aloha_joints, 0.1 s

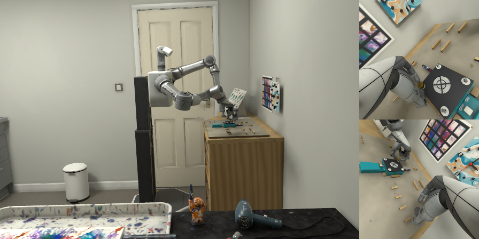R joints 34 71 -41 134 57 -61 31, 549 -245 1024, 0 0 -100, 80 60 0, 6, tips 17 35 122, 18 67 124, 7 47 80, -10 44 71. L joints 110 30 -146 108 9 -29 148, 629 45 941, -1 -1 -100, -95 32 0, 10, tips 17 -32 122, 18 -70 124, 7 -47 80, -11 -43 71. Torso joints 796. Base. Camera 311 -2493 1437, -5 98 -18, 100 4 -4
[1.924, 0.524, -2.549, 1.880, 0.159, -0.505, 2.574, 0.10, 0.017, -0.032, 0.122, 0.018, -0.070, 0.124, 0.007, -0.047, 0.080, -0.011, -0.043, 0.071, 0.596, 1.235, -0.712, 2.330, 0.989, -1.073, 0.549, 0.06, 0.017, 0.035, 0.122, 0.018, 0.067, 0.124, 0.007, 0.047, 0.080, -0.010, 0.044, 0.071, 0.796, 0.000, 0.000, 0.000]

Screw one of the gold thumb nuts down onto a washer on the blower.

[1.934, 0.499, -2.543, 1.916, 0.269, -0.588, 2.569, 0.10, 0.016, -0.032, 0.122, 0.018, -0.070, 0.124, 0.007, -0.047, 0.080, -0.011, -0.043, 0.071, 0.594, 1.235, -0.713, 2.330, 0.987, -1.072, 0.549, 0.06, 0.017, 0.035, 0.122, 0.018, 0.067, 0.124, 0.007, 0.047, 0.080, -0.010, 0.044, 0.071, 0.796, 0.000, 0.000, 0.000]
